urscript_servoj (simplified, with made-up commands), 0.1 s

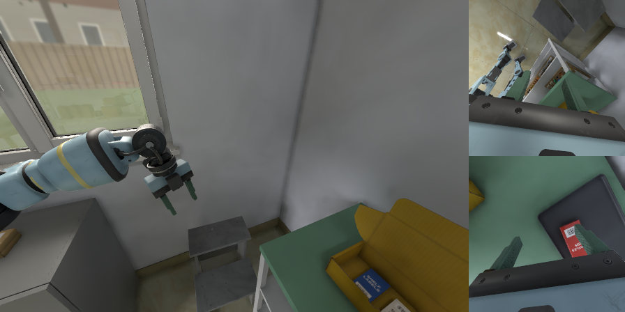R joints 56 118 -90 101 119 -28 -38, 196 -687 97, 34 -4 -94, 7 -99 7, 99. L joints 101 49 -78 105 -81 90 -74, 455 201 274, 3 -23 -97, 75 -64 18, 60. Torso joints 503. Base. Camera 124 11 616, 88 10 -47, 11 -99 0
right: servoj([0.9753, 2.0532, -1.5770, 1.7551, 2.0703, -0.4953, -0.6689])
right: rq_move(25)
left: servoj([1.7691, 0.8510, -1.3602, 1.8351, -1.4102, 1.5630, -1.2941])
left: rq_move(115)
set_torso([0.503])
set_base([0.000, 0.000, 0.0000])

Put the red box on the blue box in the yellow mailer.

right: servoj([1.1176, 1.9461, -1.6392, 1.4629, 2.1962, -0.7537, -1.0160])
left: servoj([1.7691, 0.8501, -1.3606, 1.8334, -1.4105, 1.5634, -1.2948])
set_base([0.000, 0.000, 0.0001])
